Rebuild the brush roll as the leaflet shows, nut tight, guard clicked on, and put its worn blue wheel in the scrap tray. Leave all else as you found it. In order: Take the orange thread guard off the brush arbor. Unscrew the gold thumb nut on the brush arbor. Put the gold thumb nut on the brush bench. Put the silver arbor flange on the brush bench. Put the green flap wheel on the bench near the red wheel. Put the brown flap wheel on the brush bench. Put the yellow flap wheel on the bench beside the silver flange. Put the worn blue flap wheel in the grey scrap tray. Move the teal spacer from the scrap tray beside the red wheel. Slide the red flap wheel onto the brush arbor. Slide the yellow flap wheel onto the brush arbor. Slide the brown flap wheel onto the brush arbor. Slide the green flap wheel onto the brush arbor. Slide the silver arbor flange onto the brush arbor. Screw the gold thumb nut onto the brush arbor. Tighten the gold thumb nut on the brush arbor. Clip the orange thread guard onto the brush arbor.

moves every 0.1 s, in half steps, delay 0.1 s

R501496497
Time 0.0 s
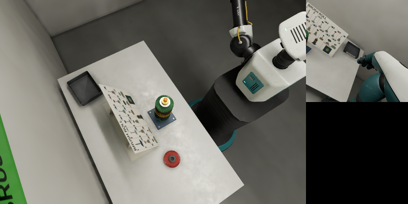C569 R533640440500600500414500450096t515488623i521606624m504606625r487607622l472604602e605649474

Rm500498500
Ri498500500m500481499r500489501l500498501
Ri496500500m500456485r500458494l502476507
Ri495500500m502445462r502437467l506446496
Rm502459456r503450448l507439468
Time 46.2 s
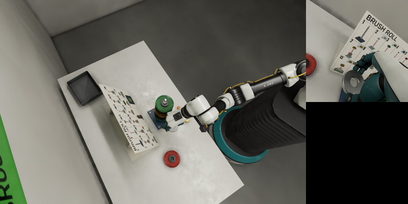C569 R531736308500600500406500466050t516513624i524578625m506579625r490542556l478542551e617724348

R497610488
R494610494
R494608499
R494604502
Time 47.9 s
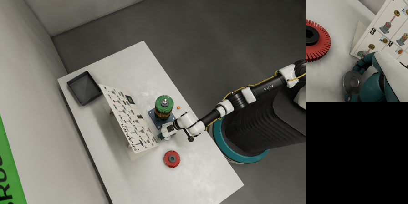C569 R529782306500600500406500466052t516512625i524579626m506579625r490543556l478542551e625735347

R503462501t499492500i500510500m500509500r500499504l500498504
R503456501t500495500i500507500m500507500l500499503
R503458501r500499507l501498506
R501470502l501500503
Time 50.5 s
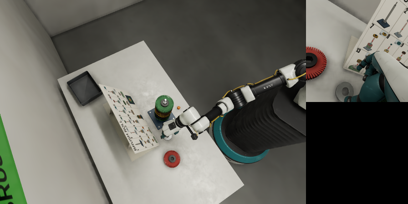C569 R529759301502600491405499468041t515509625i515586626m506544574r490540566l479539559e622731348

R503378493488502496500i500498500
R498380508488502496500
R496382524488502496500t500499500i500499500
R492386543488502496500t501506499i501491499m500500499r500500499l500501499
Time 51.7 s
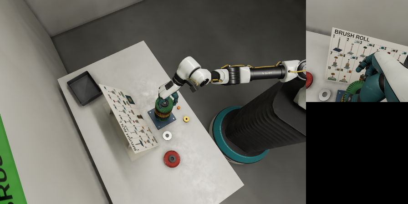C569 R522708332510593466404500472034t515513624i515581625m506544574r490540566l478539560e607706372

R482522597486504497500
R487528573488506496500
R495528544489506498500
R503528508490506499500
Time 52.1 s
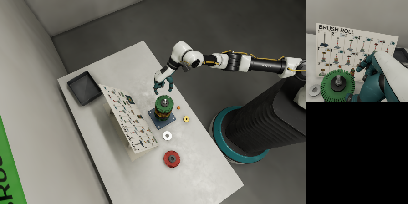C569 R518713351512590457403500475034t515513624i515581625m506544574r490540566l478539560e610702390

R511526476492506498500
R516526454494504499500
R518524440497502499500
R519526445
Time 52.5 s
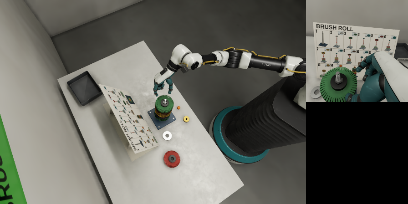C569 R519718348511587451402500478034t515513624i515581625m506544574r490540566l478539560e612704395

R515526461
R510520482
R506510494
hold
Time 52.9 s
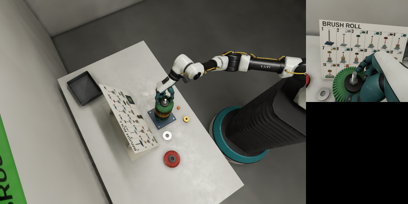C569 R521724340511587451402500479034t515513624i515581625m506544574r490540566l478539560e613708394

hold
Rt499512500i499488500
hold
Rt499512500i500488500
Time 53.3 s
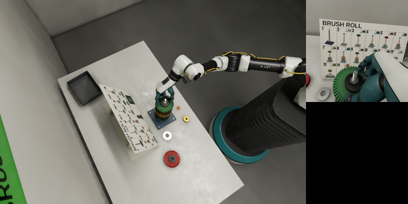C569 R521724340511587451402500478032t516514624i515579625m506544574r490540566l478539560e613709393

Rt499500500i500499500
Rt500506499i502492499m500500499r500500499l501500499
Rt500513497i502485497m500500497r500500497l501500497
Rt500519495i502481495
Rm500500497r500500497l501500497
R503496501t500520495i502480495m500500497r500500497l501500498
R503490501t501520496m500500497r500500497l500500498
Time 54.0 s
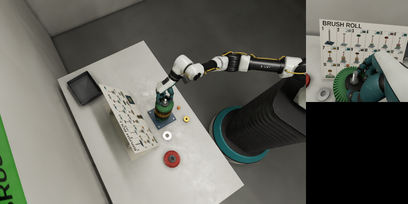C569 R521724340511587451402500479022t516520624i515572625m506544571r490540563l479539557e613709393

R503472501m500500497r500500497l500500498
R504444500t501514497i502486497m500500497r500500497l500500498
R506418501t501512498i502489498m500500497l500501498
R506400501t501515497i502487497m500500497r500501498l500501498
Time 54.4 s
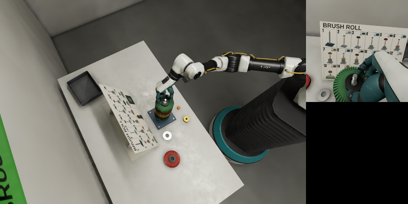C569 R520720339511587451402500478023t515520624i515572625m506544567r490540560l479540554e612707392

R508402497500498500500t501517497i502485497r500501498l500501498
R514418489500492500500t502518496i502483496m500501498
R524444475500490500500t502520495i502481495r500501499l500501499
R538468459500492500500m500501499
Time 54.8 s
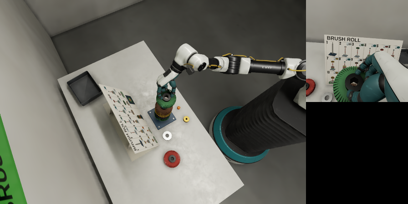C569 R521703339512586451403500477023t515520624i515572625m506544564r490541557l478541552e608702383

R551492443500494500500r499501499
R565516431r499501499
R570534424
R570548424
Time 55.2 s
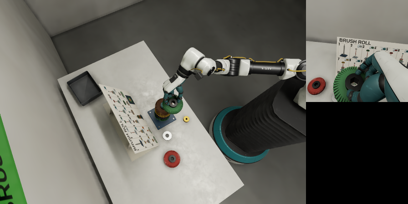C569 R530701328514587452404500472023t516521624i514572625m506545563r490542556l478542551e609705383

R566556426
R562560431
R561564429
R561568432500500500500
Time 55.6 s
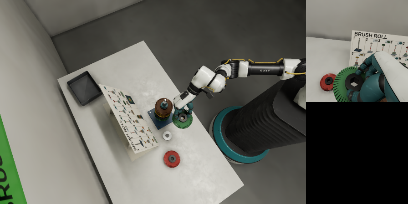C569 R543712313514587452404500473023t516521624i514572625m506545563r490542556l478542551e613716385

R557572434
R555574438
R553576439
R553578439
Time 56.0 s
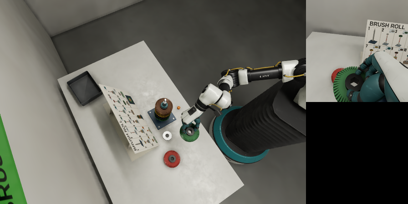C569 R553727299514587452404500473023t516520624i514572625m506545563r490542556l478542551e620730377

R550580441500498500500
R550584444
R546588446500496500500
R544590450500496500500
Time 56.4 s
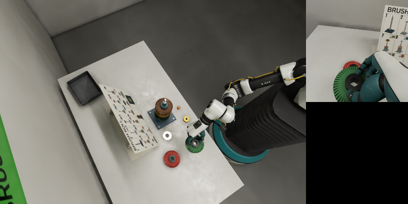C569 R563744287514587452404500472023t516521624i514572625m506545563r490542556l478542551e631744365

R538590456500496500500
R534592461500494500500
R526584471498494501500
R515568483498494501500
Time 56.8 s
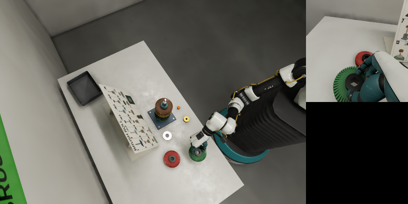C569 R570763278516587453405501469023t516521624i514572625m506545563r490542556l478542551e643753357

R507552493
R503542498
R503530501
R503510501501500502500
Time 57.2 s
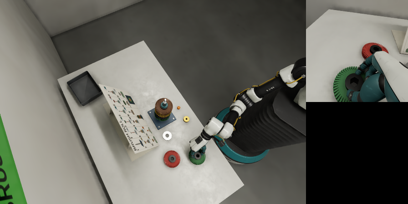C569 R572776275518586453406500466023t516521624i514572625m506545563r490542556l478542551e648755356

hold
hold
hold
Rt500510498i502490498
R503494501t500501500i500500501
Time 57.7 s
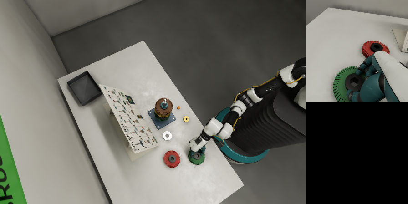C569 R572778276517587453406500466023t516520624i514572625m506545563r490542556l478542551e649756356

Rt500498500i500502500
R502488499t500496500i500504500
R502464499t500492500i500508499m500499503r500499502l500499501
R501436502500498500500m500500506r501497503l500499503
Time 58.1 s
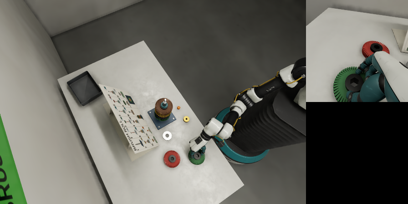C569 R572777275517587453406500466028t515517624i514576625m506545563r490542556l478542551e648756356

R496408505t500496500i501504500m500500506r500499506
R489394509500498500500m500500506r500500504l501499506
R484388515500498500500m500499505r500499503
R476388522t500501500m500499504r500500502l500500503
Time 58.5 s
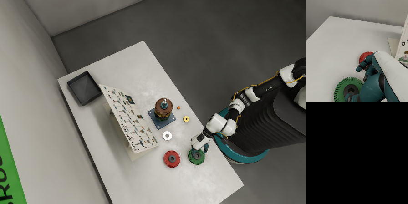C569 R571759277517587453406500465036t515512624i515581625m506544571r490540562l478540556e643752356

R470388527500500500500r500500502l500500502
R464394533500502500500r500500502
R458398539500504500500m500500501r500500502
R456402545500506500500r500500502l501499501
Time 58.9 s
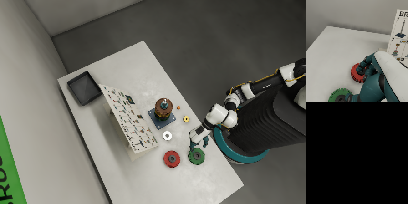C569 R564738283517587453406500466035t515512624i515581625m506543574r490540564l478540559e631743358

R452406550500506500500
R448412555500506500500r500501501
R444418560500506500500
R443424566500508500500
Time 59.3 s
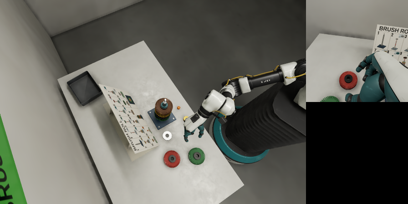C569 R553720293515587452405500470035t515512624i515581625m506543574r490540566l479539560e619731364

R440434570500508500500
R439442575500508500500
R438450581500508500500
R438458585501508502500
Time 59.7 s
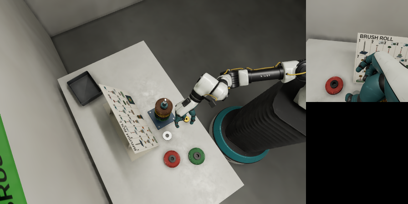C569 R541708308513586452403501475035t515512624i515581625m506543574r490540566l479539560e612719372

R437472591499508503500
R441484593501508502500
R443498596500506500500
R449512598500504500500
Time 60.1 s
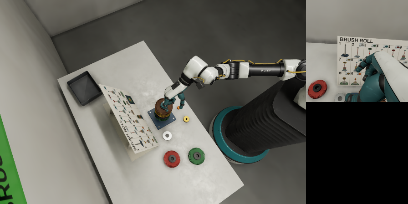C569 R528704326510587451402500480035t515512624i515581625m506543574r490540566l479539560e609709380

R455530596
R462544592
R472560582
R482570569501498502500
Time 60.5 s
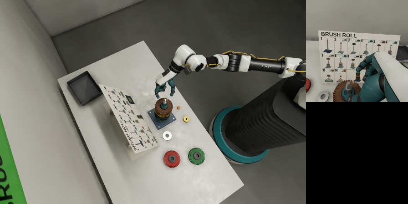C569 R519711345510586451402501481035t515512624i515581625m506543574r490540566l479539560e610704390

R495570544
R505562516500498500500
R514548484500498500500
R517534460
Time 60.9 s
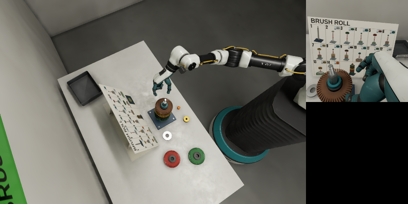C569 R517726352511587451402501479035t515512624i515581625m506543574r490540566l479539560e613703398

R519524445
R520524442
R514524455
R510526472
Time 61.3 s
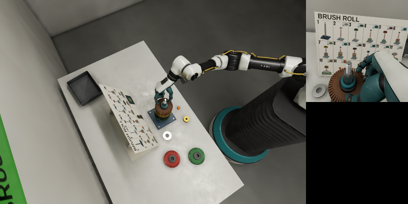C569 R520732342511587451402500479035t515512624i515581625m506543574r490540566l479539560e614709396

R507516488
hold
hold
hold
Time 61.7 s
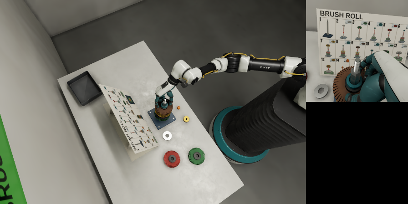C569 R521735340511587451402500479034t516513624i515582625m506543574r490540566l479539560e614712394

Rt500512500i500488500
hold
Rt499511500i500488500
Rt499501499i500498499
Rt500508498i501491498m500500498r500500498l500500498
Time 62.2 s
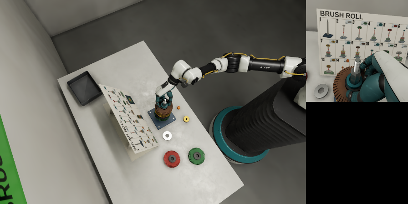C569 R521735340511587451402500479024t516519625i515574626m506543574r490540566l479539560e614712394

Rt500515496i502484496m500500497r500500497l500500497
R504494500t501518496i502482496m500500497r500500497l501500497
R504488500t501519496i502482496m500500497r500500497l501501497
R504480500t500515497i501484497m500500497r500500497
R503468501t500509499i501490499m500500497r500500497l500500498
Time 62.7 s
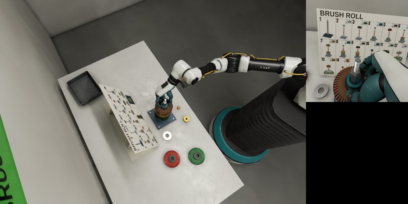C569 R521734339511587451402501479022t516520624i516572625m506543571r490540563l479539556e614712394

R504466502t500508499i500492499m500500497r500500497l500500498
R504476502m500500497l500500498
Rt501511498i501490498m500500497r500501497l500501498
Rt501513498i502488497m500500497l500501498
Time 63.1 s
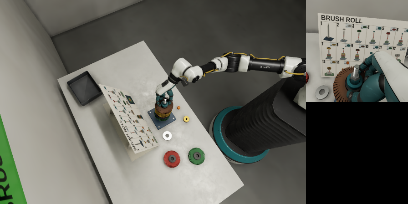C569 R521730339511587451402500479023t515519624i515572626m506543567r490540559l479540554e614710394

Rt501515497i502486497
R504492500t501517496i502484496m500501498r499501499l500501499
R506472501t502519496i502482496l500501499
R506446501m500501499r500501499
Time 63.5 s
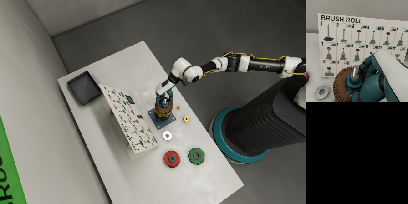C569 R520730339511587451402501479023t515520624i515572625m506544564r490541557l479541552e614710394

R504414502r500501499
R503394501
R503386501500504500500
R502396503500512500500
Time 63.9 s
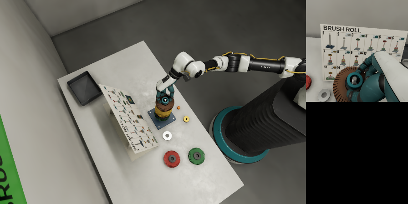C569 R520716340511587451402500479023t516520624i515572625m506545563r490542556l478542551e611706390

R492418513500522500500
R479442523500532500500
R463476538500536500500
R452502550499538503500
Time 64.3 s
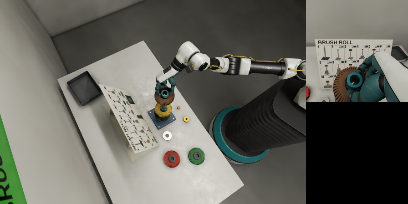C569 R518699342504587450400501492023t516520624i514572625m506545563r490542556l478542551e607702382

R449532564501538502500
R453554571500538500500
R463572572500538500500
R474584570501536502500
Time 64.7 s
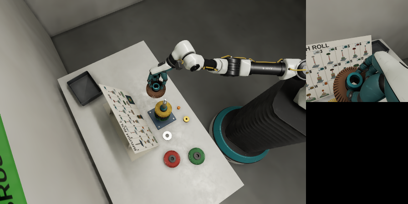C569 R507705354492587451402501518023t516520624i514572625m506545563r490542556l478542551e607702380

R486590566501534502500
R494592561501532502500
R503594556500532500500
R509598554500532500500
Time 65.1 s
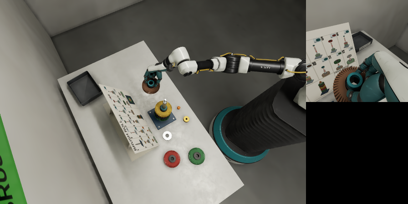C569 R502723367480587454409500541023t516520624i514572625m506545563r490542556l478542551e612708391

R515600550500532500500
R519600547501530502500
R524600541501530502500
R528602539500528500500
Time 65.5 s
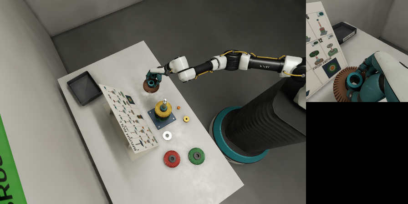C569 R503744377470587460420500560023t516520624i514572625m506545563r490542556l478542551e618714400

R528602532500526500500
R525596527500524500500
R521580517500518500500
R514564510500512500500
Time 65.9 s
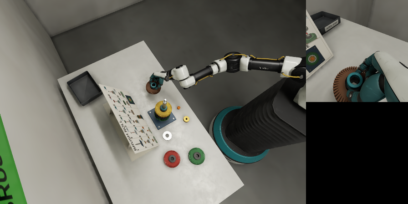C569 R508765384464587466432500573023t516520624i514572625m506545563r490542556l478542551e623722400

R507546503
R504538500
R504520500
hold
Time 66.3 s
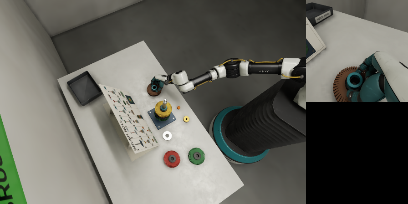C569 R509777386462587468436500577023t516520624i514572625m506545563r490542556l478542551e624729395

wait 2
Rt500514497i502486497
Rt500505499i501495499
R503494501t500499500i500501500
R503488501t500497500i500503500
R504462500498498501500t500495500i500505500
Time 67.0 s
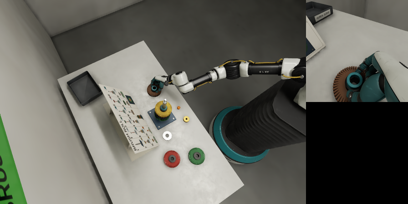C569 R509778386462587468436500577025t516519624i515573625m506545563r490542556l478542551e624729394

R505432497498496501500t500492500i500509500m500499505r500500503l500498504
R509406485500496500500t500495500i500506500m500498507r500499504l500499503
R515392471m500498507r500500505l501498506
R524392453500502500500m500500506r500500504l501499504
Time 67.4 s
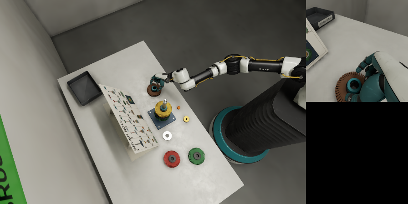C569 R509767385462587467435500576035t515512624i515581626m506543567r490542559l478540554e624723401

R534398442500508500500m500501504r500500504l500500503
R545410430500510500500m500501503r500500502l500500502
R553420423500510500500r500500502l500500502
R558436417499504498500
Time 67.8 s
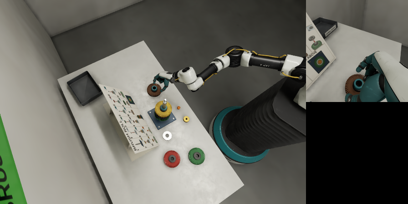C569 R515748374460587469438499578036t516512624i515581625m506543573r490542563l478540558e622715407

R562450415499496498500r500499501
R560466416499484498500r500499501
R550482420500476500500
R523500433500476500500r500499501
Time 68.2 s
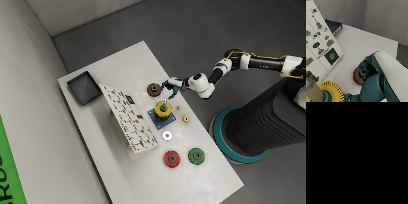C569 R526738357461587468436500577036t516512624i515581625m506544574r490541565l478539559e622718403

R493512445500480500500
R470518450
R464522452
R472526461
